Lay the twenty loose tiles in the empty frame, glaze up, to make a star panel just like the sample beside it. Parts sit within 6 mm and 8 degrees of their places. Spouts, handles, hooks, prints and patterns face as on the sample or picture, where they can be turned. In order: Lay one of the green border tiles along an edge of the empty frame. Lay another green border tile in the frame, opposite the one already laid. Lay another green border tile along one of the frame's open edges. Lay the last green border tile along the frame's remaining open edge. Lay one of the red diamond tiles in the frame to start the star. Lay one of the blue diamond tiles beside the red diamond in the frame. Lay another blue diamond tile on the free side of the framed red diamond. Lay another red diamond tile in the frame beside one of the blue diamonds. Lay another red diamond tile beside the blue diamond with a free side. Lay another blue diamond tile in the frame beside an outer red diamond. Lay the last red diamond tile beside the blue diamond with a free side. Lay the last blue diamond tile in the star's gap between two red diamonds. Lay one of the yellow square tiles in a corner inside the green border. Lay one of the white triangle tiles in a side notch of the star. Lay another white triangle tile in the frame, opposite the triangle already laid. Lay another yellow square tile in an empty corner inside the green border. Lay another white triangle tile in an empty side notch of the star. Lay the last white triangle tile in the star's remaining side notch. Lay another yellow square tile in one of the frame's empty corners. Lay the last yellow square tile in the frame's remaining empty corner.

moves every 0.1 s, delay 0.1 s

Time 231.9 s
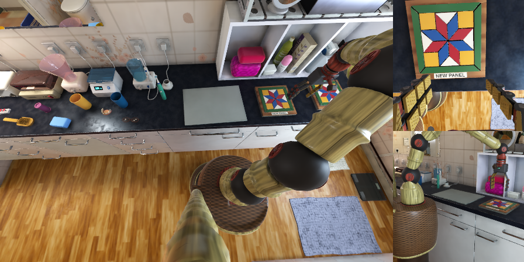C569 R648661367500600501600500507100e588546292

hold
hold
hold
hold
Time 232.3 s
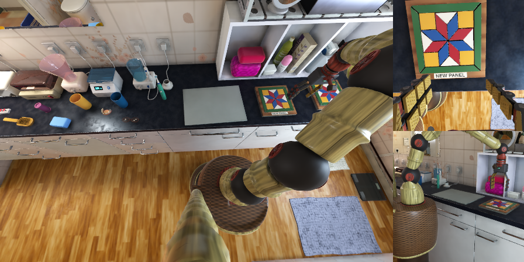C569 R648661367500600501600500507100e588546292

hold
hold
hold
hold
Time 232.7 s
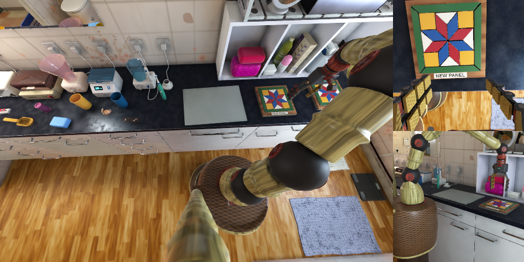C569 R648661367500600501600500507100e588546292

done
